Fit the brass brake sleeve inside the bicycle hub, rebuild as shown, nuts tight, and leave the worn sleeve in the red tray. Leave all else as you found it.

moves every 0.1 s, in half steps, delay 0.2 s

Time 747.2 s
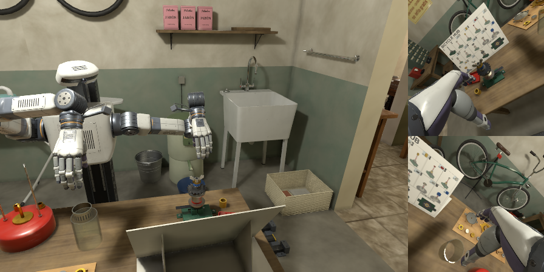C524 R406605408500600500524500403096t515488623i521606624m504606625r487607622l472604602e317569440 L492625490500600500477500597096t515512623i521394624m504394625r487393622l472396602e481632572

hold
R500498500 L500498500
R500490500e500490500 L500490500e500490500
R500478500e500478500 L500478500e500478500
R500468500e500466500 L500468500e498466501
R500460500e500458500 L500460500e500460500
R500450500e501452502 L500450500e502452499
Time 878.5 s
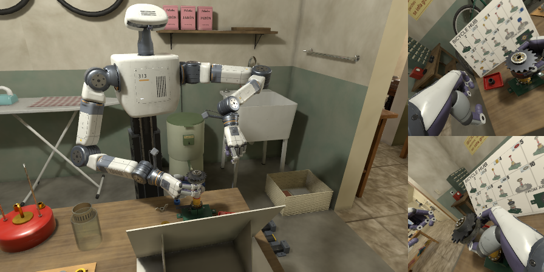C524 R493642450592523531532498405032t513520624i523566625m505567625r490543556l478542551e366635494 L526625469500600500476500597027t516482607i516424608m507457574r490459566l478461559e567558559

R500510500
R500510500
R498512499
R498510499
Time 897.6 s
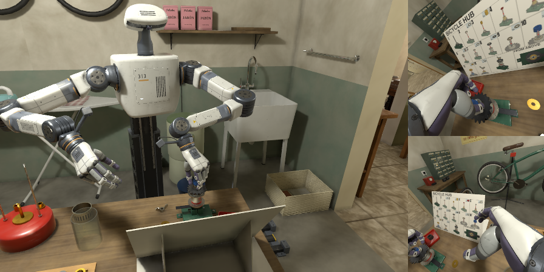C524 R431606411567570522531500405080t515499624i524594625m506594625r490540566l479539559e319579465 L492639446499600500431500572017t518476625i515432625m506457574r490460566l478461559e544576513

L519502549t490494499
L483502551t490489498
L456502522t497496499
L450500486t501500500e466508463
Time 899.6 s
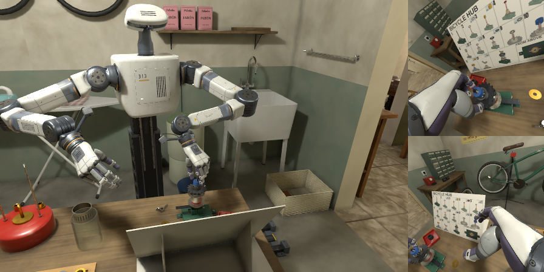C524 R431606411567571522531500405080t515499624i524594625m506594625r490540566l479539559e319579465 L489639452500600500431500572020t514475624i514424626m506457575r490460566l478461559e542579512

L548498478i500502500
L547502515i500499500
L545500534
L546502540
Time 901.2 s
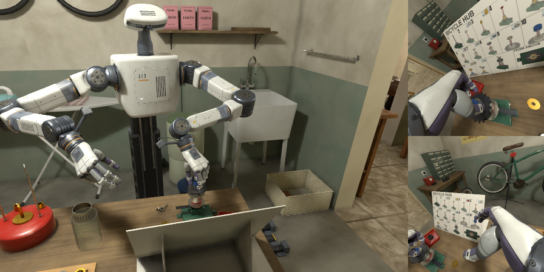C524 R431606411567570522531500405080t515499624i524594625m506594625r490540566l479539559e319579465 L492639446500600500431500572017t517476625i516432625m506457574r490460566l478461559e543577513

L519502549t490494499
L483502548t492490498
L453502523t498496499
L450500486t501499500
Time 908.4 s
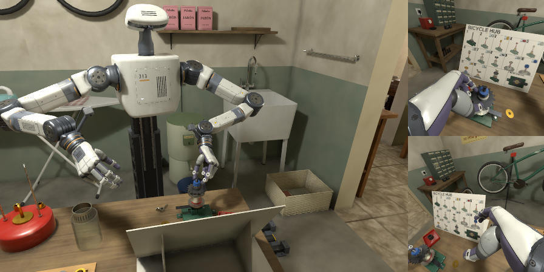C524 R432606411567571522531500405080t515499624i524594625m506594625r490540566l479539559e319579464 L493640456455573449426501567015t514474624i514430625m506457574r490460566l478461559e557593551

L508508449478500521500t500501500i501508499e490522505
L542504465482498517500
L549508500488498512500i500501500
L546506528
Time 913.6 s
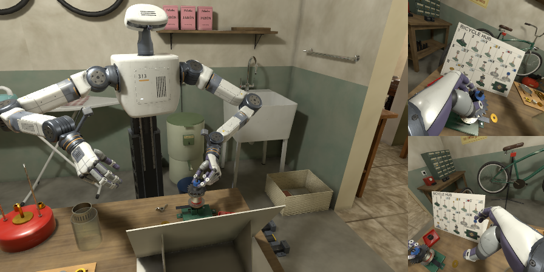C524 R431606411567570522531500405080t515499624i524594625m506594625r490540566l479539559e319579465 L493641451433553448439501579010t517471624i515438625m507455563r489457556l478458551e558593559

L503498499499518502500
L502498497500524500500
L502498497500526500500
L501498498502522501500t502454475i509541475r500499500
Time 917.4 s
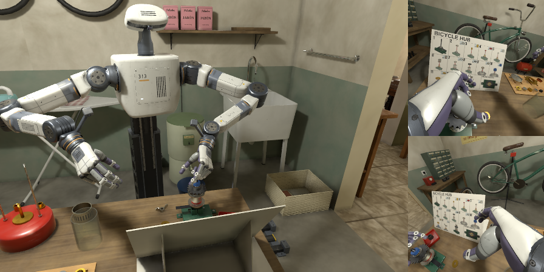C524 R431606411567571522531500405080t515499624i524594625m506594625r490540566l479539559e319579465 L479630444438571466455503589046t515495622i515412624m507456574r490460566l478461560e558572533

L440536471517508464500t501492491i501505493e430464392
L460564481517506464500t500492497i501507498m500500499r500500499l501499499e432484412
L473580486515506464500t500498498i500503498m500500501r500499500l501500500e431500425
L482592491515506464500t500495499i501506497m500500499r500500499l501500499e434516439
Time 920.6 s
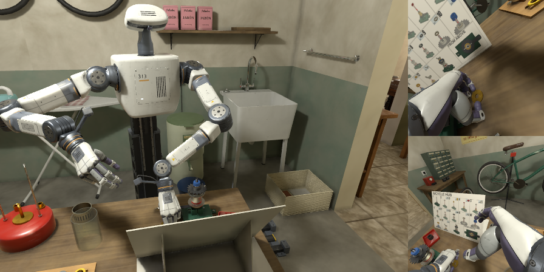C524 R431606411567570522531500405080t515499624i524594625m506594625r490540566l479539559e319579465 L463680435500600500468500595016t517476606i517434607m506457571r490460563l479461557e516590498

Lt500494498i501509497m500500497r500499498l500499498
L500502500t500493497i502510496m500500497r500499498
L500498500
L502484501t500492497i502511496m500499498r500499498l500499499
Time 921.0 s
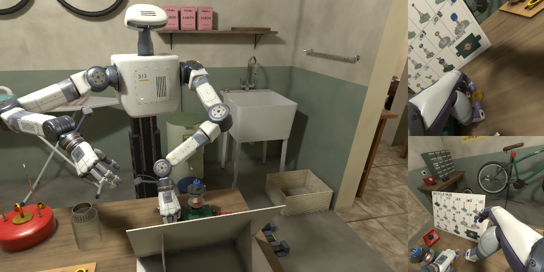C524 R431606411567571522531500405080t515499624i524594625m506594625r490540566l479539559e319579465 L463680435500600500468500595015t517475607i517434608m506456567r490460560l479460554e516590498

L505464503500498500500e515476495
L513438506500494500500t500491496i502512495m500499498r500499498l500499498e526460495
L522416511500490500500e538452499
L527402514500486500500e545446504
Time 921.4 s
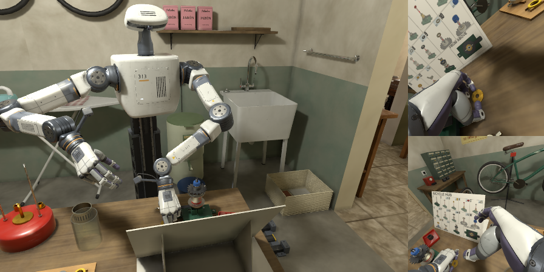C524 R431606411567570522531500405080t515499624i524594625m506594625r490540566l479539559e319579465 L463676436500600500468500595015t517475607i518434608m506456565r490459558l478459553e519586498

L530396516500484500500i502512494m500500499r499499499e545440504
L530394516500484500500e542436504
L532392517500484500500e540436508
L532392517500484500500e536438510
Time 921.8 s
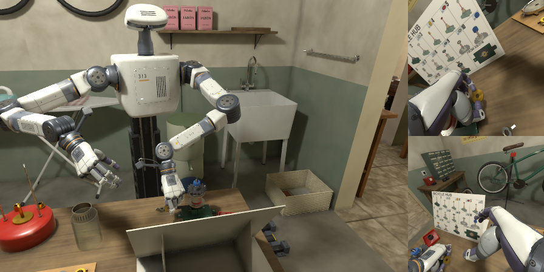C524 R431606411567570522531500405080t515499624i524594625m506594625r490540566l479539559e319579465 L469657438500600500459500591015t517475607i518434608m506455563r490458557l478459551e527575498

L532394517502484501500e534442514
L539406521503484499500e535444516
L557422530501482498500
L573458537501482498500
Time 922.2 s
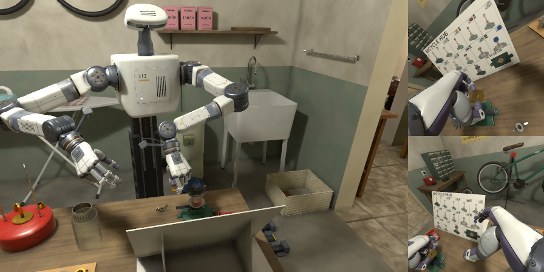C524 R431606411567570522531500405080t515499624i524594625m506594625r490540566l479539559e319578465 L475637442500600500450500586015t517475607i518434608m506455563r490458557l478459551e534564501

L583494541500482500500
L573524537502486501500e546504547
L547534526
L522528511500496500500
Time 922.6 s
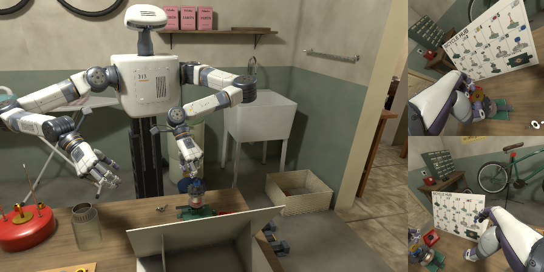C524 R431606411567570522531500405080t515499624i524594625m506594625r490540566l479539559e319579465 L489630449500600500440500580015t517475607i518434608m506455563r490458557l478459551e545561510

L505516503
hold
hold
hold
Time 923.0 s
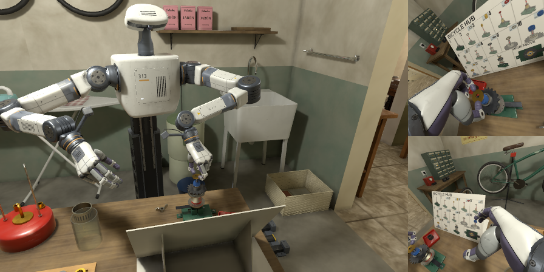C524 R431606411567570522531500405080t515499624i524594625m506594625r490540566l479539559e319578465 L493634451500600500438500578015t517475607i518434608m506455563r490458557l478459551e546563512

hold
hold
hold
L502500501
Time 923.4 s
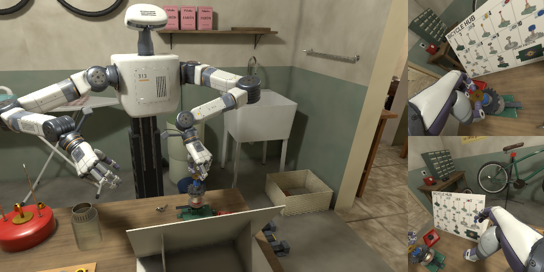C524 R431606411567570522531500405080t515499624i524594625m506594625r490540566l479539559e319578465 L493634451500600500438500578015t517475607i518434608m506455563r490458557l478459551e546563512

L503502502
L503504502
L502506501
L502508501
L500510500
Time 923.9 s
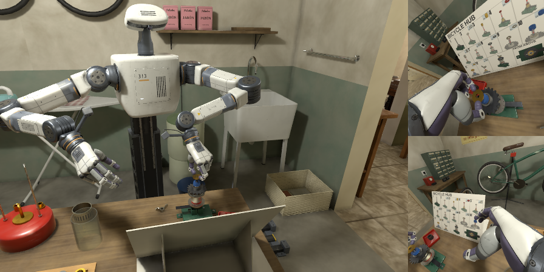C524 R431606411567570522531500405080t515499624i524594625m506594625r490540566l479539559e319578465 L493635451500600500438500578015t517475607i518434608m506455563r490458557l478459551e546563512

L500512500
L500512500
L500512500
L500512500
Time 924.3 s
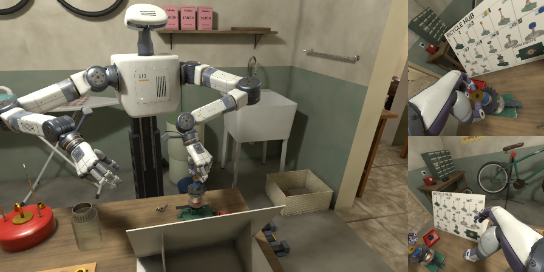C524 R431606411567570522531500405080t515499624i524594625m506594625r490540566l479539559e319578465 L493637451500600500438500578015t517475607i518434608m506455563r490458557l478459551e546564512

L500512500
L500512500
L500510500
L500510500
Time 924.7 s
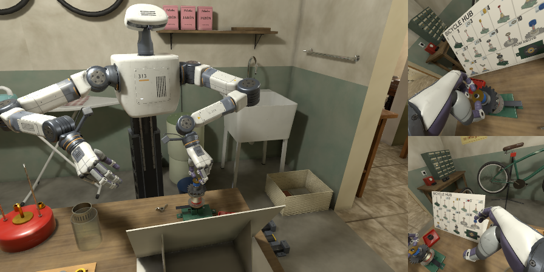C524 R431606411567570522531500405080t515499624i524594625m506594625r490540566l479539559e319578465 L493639451500600500438500578015t517475607i518434608m506455563r490458557l478459551e546566512

L500508500
L500500500
hold
hold
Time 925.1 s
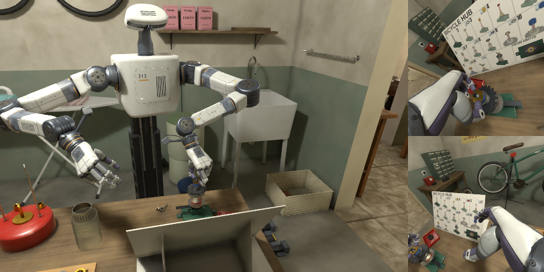C524 R431606411567570522531500405080t515499624i524594625m506594625r490540566l479539559e319578465 L493640451500600500438500578015t517475607i518434608m506455563r490458557l478459551e546567512

hold
hold
hold
L500498500i501511495r500499499
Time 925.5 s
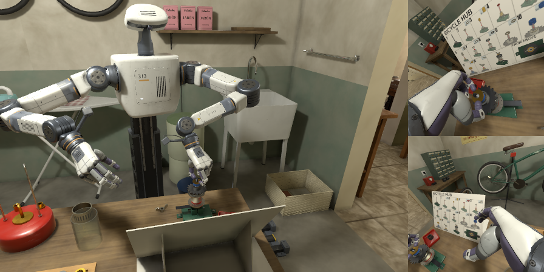C524 R431606411567570522531500405080t515499624i524594625m506594625r490540566l479539559e319578465 L493640451500600500438500578015t517475607i518434608m506455563r490458557l478459551e546567512

L500496500t500496498i500505498
L500494500t500501500i500499500r500501500
L500490500t500503500i501497500r500501500
L500476500t499506501i500495500
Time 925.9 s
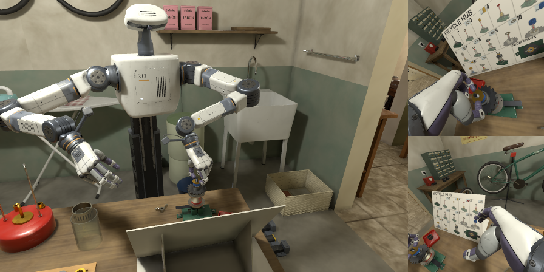C524 R431606411567570522531500405080t515499624i524594625m506594625r490540566l479539559e319578465 L493640451500600500438500578015t517475607i517434609m506455563r490457556l478459551e546566512

L500464500t499507500i499490500m500501504r500501502l500501502
L500470500m500500506r500501506l500501503
Lt500502499i499496499m500500506
Lt500500499m500500506l501501505
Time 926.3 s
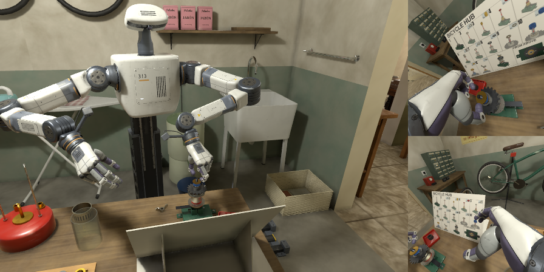C524 R431606411567570522531500405080t515499624i524594625m506594625r490540566l479539559e319578465 L493634451500600500438500578027t516482607i517425608m506456567r490459559l478460553e547564513

Lm500501505r500500502
Lr500500502l501501504
Lt500500501i500499502m500500502
Lt501504508i499493510l500500501
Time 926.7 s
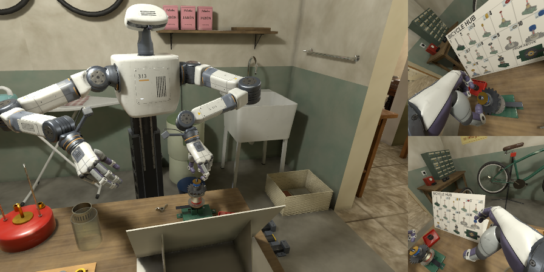C524 R431606411567570522531500405080t515499624i524594625m506594625r490540566l479539559e319578465 L493634451500600500438500578027t516482607i516425608m506457573r490459564l479461558e547564513

Lt502514515i498482516r500500501
Lt499524515i499476513
Lt499525508i500482506r500500502l500500501
Lt498516502i501490501
Lt499506500i501495500
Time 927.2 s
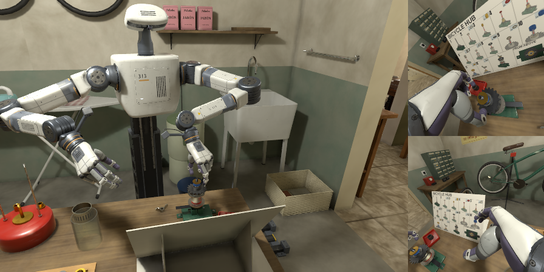C524 R431606411567570522531500405080t515499624i524594625m506594625r490540566l479539559e319578465 L493634451500600500438500578057t517500623i514402624m506456574r490459565l478461559e547564513

Lt499503499i500497499
Lt499501500
hold
Li500497499
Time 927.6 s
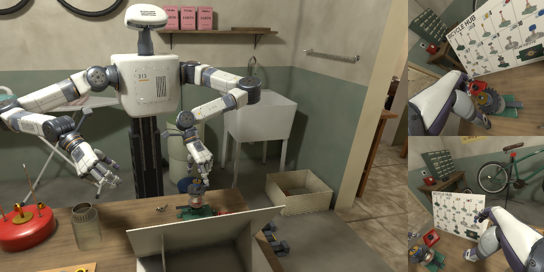C524 R431606411567570522531500405080t515499624i524594625m506594625r490540566l479539559e319578465 L493634451500600500438500578070t516511623i515397625m506456574r490459566l478461560e547564513

hold
hold
hold
hold
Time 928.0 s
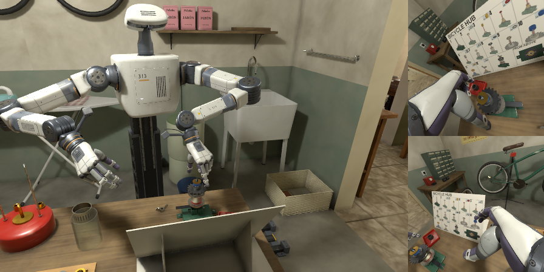C524 R431606411567570522531500405080t515499624i524594625m506594625r490540566l479539559e319578465 L493634451500600500438500578071t515512623i515396624m506456574r490459566l478461560e547564513

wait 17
L493482500500502500500t500494501i500504501
L480464502t500484501i500512501
L449464507500504500500t500485501i500512501e475480471
L419482510500504500500t500487500i500509499
L402514511501506498500t500487500i500509499
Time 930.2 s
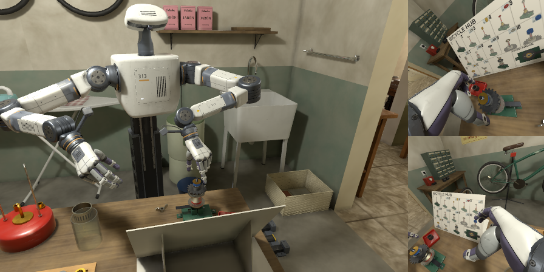C524 R432606411567571522531500405080t515499624i524594625m506594625r490540566l479539559e319578465 L490629452500600500439500579052t515499624i515407626m506456574r490459566l478461560e545561511

L403544509t500486500i500511500
L421574506500504500500t500487500i500513500e437550457
L438592507499504502500t500490500i500512500
L449602507500506500500t500497500i500505500
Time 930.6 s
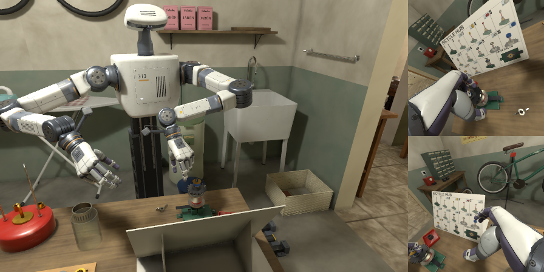C524 R431606411567570522531500405080t515499624i524594625m506594625r490540566l479539559e319579465 L472636454501600500441500581031t515484624i515420625m506456574r490459566l478461560e533567501

L451606508t502482496i502519496m500500498r500500498l501500498e450568486
L452602506500504500500t500501500i500502500m500500501r500501500l501500500e448562489
L453598504499504502500t501484496i502518496m500500499r500500498l500500499e448562494
L466580503t499507502i499494502m500500501r500500501l500500501e461550499
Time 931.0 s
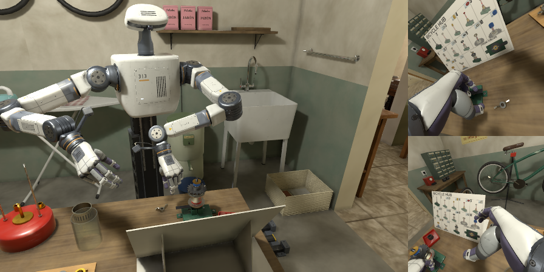C524 R431606411567571522531500405080t515499624i524594625m506594625r490540566l479539559e319579465 L462656455501600500444500583011t516471623i516435624m506456573r490459565l479461559e523580497

L479562504500502500500e473538502
L492532502m500500501
hold
Lt500501500
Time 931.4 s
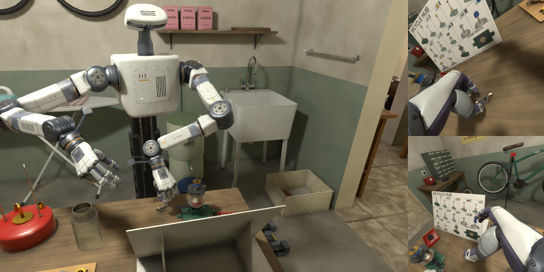C524 R431606411567571522531500405080t515499624i524594625m506594625r490540566l479539559e319578465 L457668455501600500445500583019t515477625i516430626m506456574r490459566l479461560e517588497

hold
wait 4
L499516497
L496530495499500502500t500494500i499506500
L495538497e493532512
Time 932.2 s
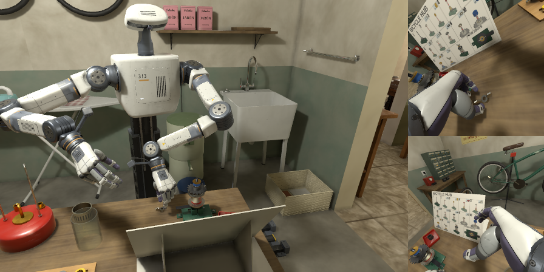C524 R431606411567570522531500405080t515499624i524594625m506594625r490540566l479539559e319578465 L457669455501600500445500583020t515478625i516429626m506456574r490459566l479461560e516588498

L498534499t500494500i500506500e496538519
L502524501t500495500i501506500e500530516
Lt500495500e499514509
Lt500497499i500504499
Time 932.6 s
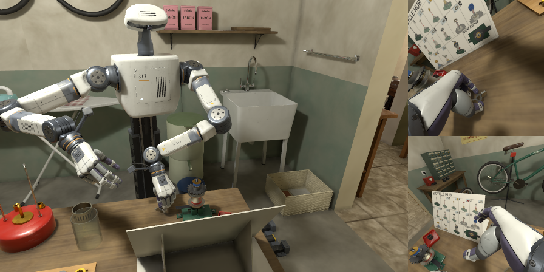C524 R431606411567570522531500405080t515499624i524594625m506594625r490540566l479539559e319578465 L456675455500600500445500583011t515472625i515436626m506456574r490459566l479461560e515594500

Lt500492498i501510497m500500498r500500498l500500499
Lt501487496i502515495m500500497r500500497l501500497
L499504502t502486496i503516495m500500497
Li502514496m500500497r500500497l501499497
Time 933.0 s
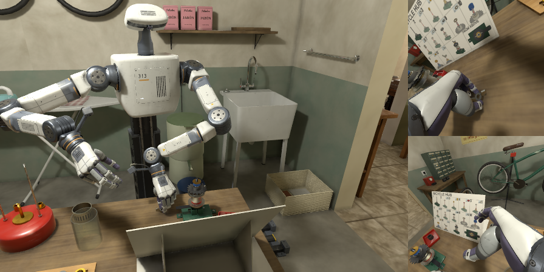C524 R431606411567570522531500405080t515499624i524594625m506594625r490540566l479539559e319578465 L456675454500600499445501583006t515468624i515439625m506456572r490459564l479461559e515595500

L500502500m500500497r500500497l501500497
L500496500m500500497
L502482501t501486496i502512496m500500497r500500497l500500498
L505462499t501490497i502509497m500500497l500500498
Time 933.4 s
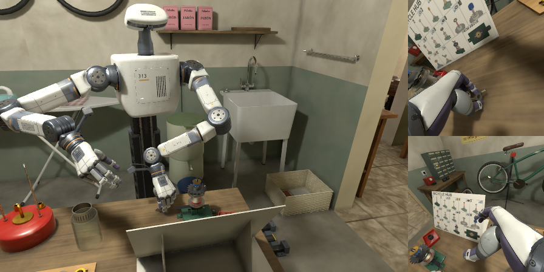C524 R431606411567570522531500405080t515499624i524594625m506594625r490540566l479539559e319578465 L456675455500600500445500583005t515468624i516440625m506456569r490460561l479461555e515595500

L515438498500498500500t500495499i501504499m500500497r500499497l500500498
L525416497500494500500t500497499i500503499l500499499e535454493
L533402496500492500500t500496499m500500499r500499500l500499500e541444494
L538396495501492498500m500500501l500499501e543440498
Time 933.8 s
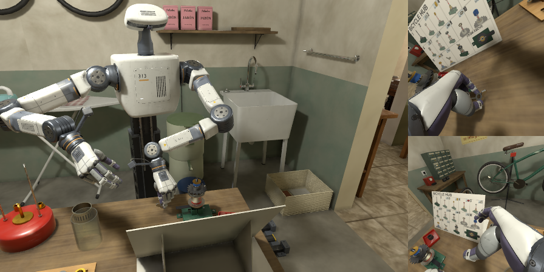C524 R431606411567570522531500405080t515499624i524594625m506594625r490540566l479539559e319578465 L459665454500600500444500583007t515469624i516439626m507456566r490459558l479460553e520589500

L540392496501492498500t501494498i501505498e543440503
L540394496500492500500t501492498i501507498e540438503
L538394495500492500500t501490497i502510497m500500499r500499499l500499499
L538394495502492501500t501488496i502512496m500499498r500499498l500499498
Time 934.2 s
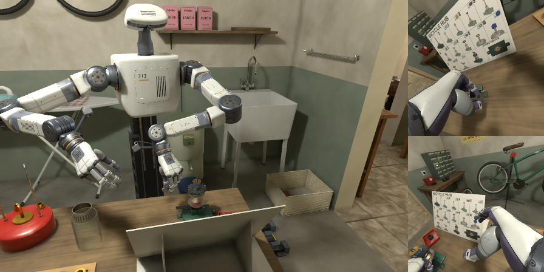C524 R431606411567570522531500405080t515499624i524594625m506594625r490540566l479539559e319578465 L466644454500600499439500579006t515468624i515439625m507456566r490459559l479459554e528578500

L550406495503492499500t501486496i502514496m500500497
L570430493500492500500m500499498r499499498
L590464491500492500500t501487496l500500499e557468544
L598498489500492500500e558484551
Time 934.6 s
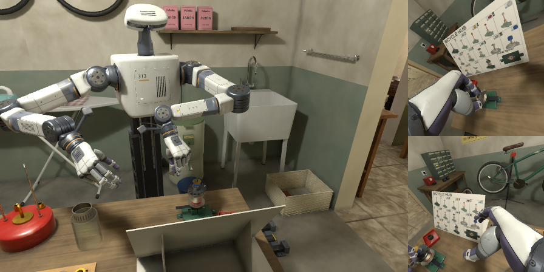C524 R431606411567570522531500405080t515499624i524594625m506594625r490540566l479539559e319578465 L476626452500600500435500576005t515467624i515440626m507455564r490458557l478458552e536568503

L583522490500492500500t501490497i502511496m500500499e544496543
L555532494t500495499i501506498
L524526498t500498500i501503499m500501501r500500501l501500501
L507516500t500497499m500501503r500501502l501501502
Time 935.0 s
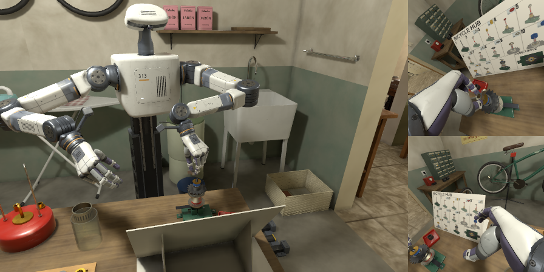C524 R432606411567571522531500405080t515499624i524594625m506594625r490540566l479539559e319579465 L492628451500600500431500573006t515468624i516440625m507455563r490457556l478458551e545566512

Lt500495499m500501504r500501503
Li500504499l501501502
Lt500494499i500506499
hold
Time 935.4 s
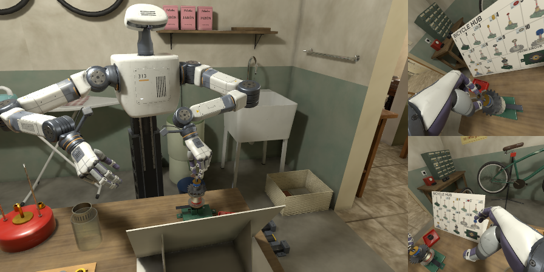C524 R431606411567570522531500405080t515499624i524594625m506594625r490540566l479539559e319578465 L493630451500600500431500573006t515468624i516439626m507456566r490458559l479459553e546567512

Lt501495499
Lt501496499i501505498
Lm500500501
Lr500501501l500500501
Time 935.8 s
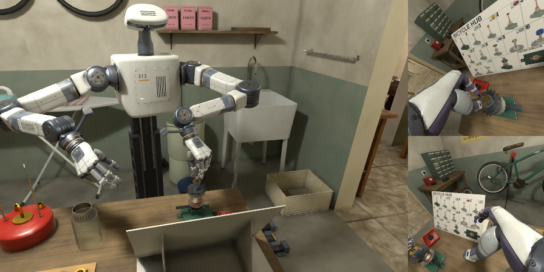C524 R431606411567570522531500405080t515499624i524594625m506594625r490540566l479539559e319578465 L493630451500600500431500573006t515468624i515439626m507456567r490458559l479460554e546567512

hold
hold
L502500501
L501502505t500494499
hold
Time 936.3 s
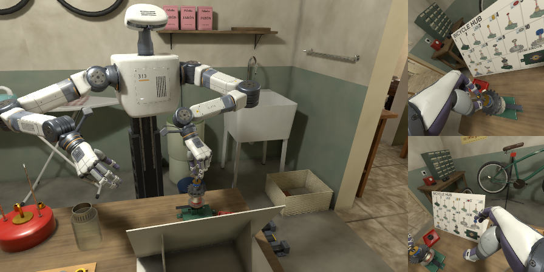C524 R431606411567570522531500405080t515499624i524594625m506594625r490540566l479539559e319578465 L493630451500600500431500573006t515469625i516439625m507456568r490459560l478460555e546567512

L500502504t500494498r500499499
L502504501
L500508500t501496499
L500512500t501495499i501506499
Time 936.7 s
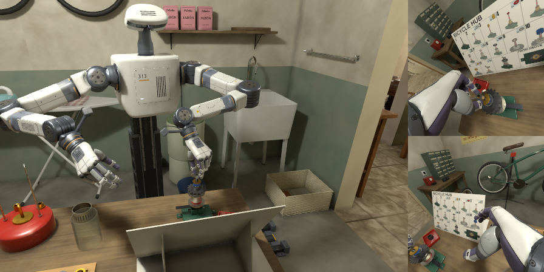C524 R431606411567570522531500405080t515499624i524594625m506594625r490540566l479539559e319578465 L493631452500600500431500573006t515468624i516439625m507456568r490458560l478460555e546568513

L500512500t501494498i501507498m500500499l500500499
L500512500r500500499
L500512500i500506498
L500510500t500494499
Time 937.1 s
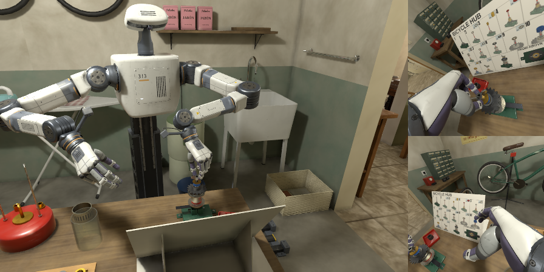C524 R431606411567570522531500405080t515499624i524594625m506594625r490540566l479539559e319578465 L493633452500600500431500573006t515468624i516439625m507456567r490458559l478460554e546569513

hold
L500500500t501491498i501507498m500500499l501499499
Lt501490497i501508498m500499498r500499498
Lm500500497l500499498
Lm500499497r500499498
